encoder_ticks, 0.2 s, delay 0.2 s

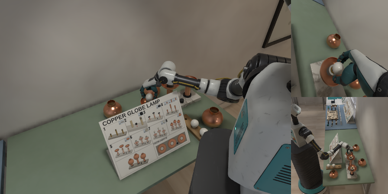R joints 5 43 94 41 -61 3, 469 -465 151, -1 0 -100, 100 0 -1, 50, tips 15 14 125, 24 79 126, 6 79 126, -9 40 61, -22 40 55. Torso joints 454. Base. Camera 159 333 857, 30 -71 -64, -93 -35 -5
2103,2538,3116,2517,1352,2081,50,15,14,125,24,79,126,6,79,126,-9,40,61,-22,40,55,454,0,0,2048

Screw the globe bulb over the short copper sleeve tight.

2255,2563,2921,2865,1192,1451,50,15,15,125,24,79,126,6,79,126,-9,40,65,-22,40,58,454,0,0,2048
